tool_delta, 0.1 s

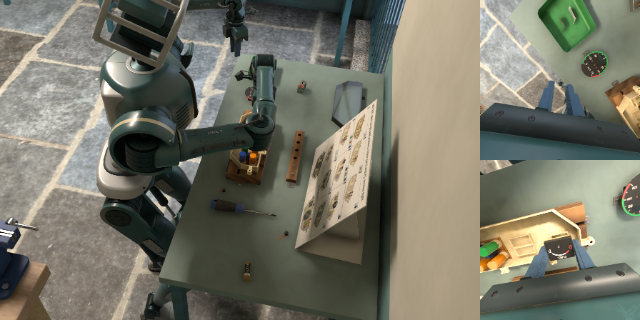R 102 1166 1284, -1 100 -1, 21 1 98, 47. L 13 1106 1560, 1 100 0, 44 -1 -90, 22. Base. Camera 1256, 2 74 68, 100 -3 0

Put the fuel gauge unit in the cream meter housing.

R500500505500500500495 L500500500 B500500500
